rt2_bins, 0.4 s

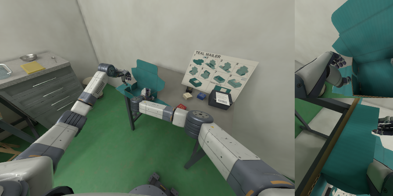R 687 31 837, 53 -75 -38, 81 58 -1, 0, tips 17 36 106, 20 50 107, 6 46 62, -10 43 56, -22 41 51. L 752 231 908, 19 -16 -97, -95 20 -22, 43, tips 15 -18 125, 22 -76 125, 4 -76 125, -12 -76 122, -28 -78 109. Base. Head 6 44. Camera 127 9 1341, 72 8 -69, 11 -99 0

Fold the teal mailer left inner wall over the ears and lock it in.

0 128 128 128 128 128 128 255 128 128 128 128 128 128 128 128 128 128 128 128 128 128 128 130 143 131 98 129 174 142 128 128 128 128 128 128 128 128 128 128 128 128 128 128 128 128 128 128 128 128
